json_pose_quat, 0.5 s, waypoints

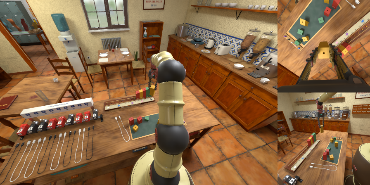R 533 -412 333, -1 0 -100, 89 45 -1, 39. Base. Camera 42 136 947, 58 -45 -68, -61 -79 0
{"arm": {"position": [0.533, -0.412, 0.333], "rotation": [0.005, -0.526, -0.850, 0.004], "gripper": 0.039}, "base": [0.000, 0.000, 0.000]}

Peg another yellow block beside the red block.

{"arm": {"position": [0.692, -0.363, 0.299], "rotation": [0.001, -0.754, -0.657, 0.002], "gripper": 0.030}}
